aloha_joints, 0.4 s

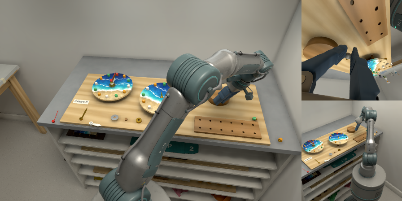R joints 40 34 80 22 81 -85, 521 -289 91, 5 44 -90, -63 71 31, 14. Torso joints 49. Base. Camera -201 -171 789, 68 19 -71, 21 -98 -5
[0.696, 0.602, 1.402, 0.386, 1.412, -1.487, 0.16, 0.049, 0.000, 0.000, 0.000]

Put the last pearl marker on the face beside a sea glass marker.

[0.770, 0.572, 1.576, 0.728, 1.471, -0.902, 0.11, 0.049, 0.000, 0.000, 0.000]
